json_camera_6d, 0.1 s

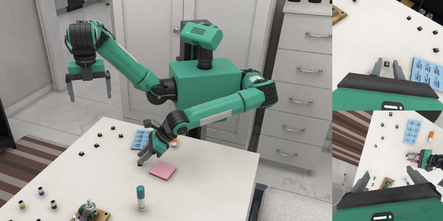R -254 -49 994, 0 86 51, 98 -11 18, 110. L -97 181 1122, -67 66 34, -6 -51 86, 32. Camera 767, 0 -86 -51
{"right": {"position": [-0.254, -0.049, 0.994], "rotation": [-0.215, -0.503, 0.837, 0.977, -0.111, 0.184], "gripper": 0.110}, "left": {"position": [-0.097, 0.181, 1.122], "rotation": [-0.743, -0.552, -0.379, -0.062, -0.507, 0.860], "gripper": 0.032}}

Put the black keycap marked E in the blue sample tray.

{"right": {"position": [-0.255, -0.049, 0.994], "rotation": [-0.215, -0.502, 0.838, 0.977, -0.110, 0.184], "gripper": 0.110}, "left": {"position": [-0.097, 0.191, 1.128], "rotation": [-0.743, -0.547, -0.385, -0.071, -0.508, 0.858], "gripper": 0.032}}
